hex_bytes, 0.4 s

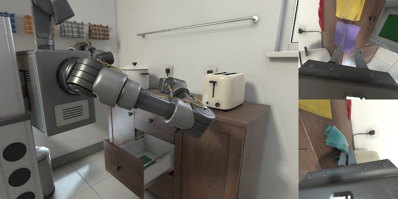R 192 199 1035, 53 31 79, 17 -95 25, 3. L -137 212 1189, 55 65 53, -46 76 -45, 40. Base. Camera 1080, 0 23 97, 100 1 0

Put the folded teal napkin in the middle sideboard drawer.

7E290078F8EF9AF752FFF800800800800800800A38800800800
